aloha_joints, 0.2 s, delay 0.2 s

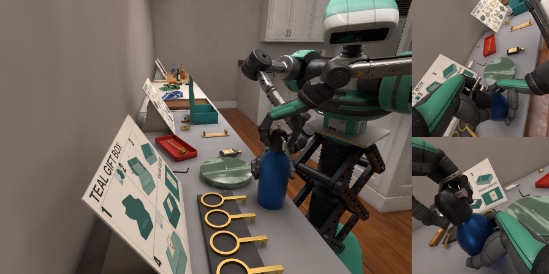R joints 109 1 -130 107 -163 79 24, 520 113 905, 60 68 -42, 75 -66 1, 85, tips 16 -3 124, 21 96 125, 4 97 125, -12 96 121, -27 92 108. L joints -52 129 62 105 117 -46 -18, 514 112 1007, 1 1 -100, -49 87 0, 45, tips 21 -19 124, 21 -79 126, 3 -78 126, -13 -70 122, -28 -71 109. Torso joints 233. Base. Camera 996 523 1256, -47 -80 -37, -86 50 1
[-0.905, 2.252, 1.074, 1.827, 2.040, -0.794, -0.308, 0.47, 0.021, -0.019, 0.124, 0.021, -0.079, 0.126, 0.003, -0.078, 0.126, -0.013, -0.070, 0.122, -0.028, -0.071, 0.109, 1.909, 0.011, -2.270, 1.861, -2.836, 1.384, 0.423, 0.88, 0.016, -0.003, 0.124, 0.021, 0.096, 0.125, 0.004, 0.097, 0.125, -0.012, 0.096, 0.121, -0.027, 0.092, 0.108, 0.233, 0.000, 0.000, 0.000]

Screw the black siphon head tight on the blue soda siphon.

[-0.906, 2.251, 1.076, 1.826, 2.042, -0.796, -0.311, 0.85, 0.015, 0.001, 0.124, 0.021, -0.096, 0.125, 0.004, -0.096, 0.125, -0.013, -0.095, 0.121, -0.027, -0.095, 0.107, 1.910, 0.011, -2.271, 1.861, -2.838, 1.381, 0.423, 0.99, 0.015, -0.012, 0.123, 0.021, 0.108, 0.123, 0.004, 0.106, 0.125, -0.012, 0.106, 0.121, -0.028, 0.104, 0.102, 0.233, 0.000, 0.000, 0.000]
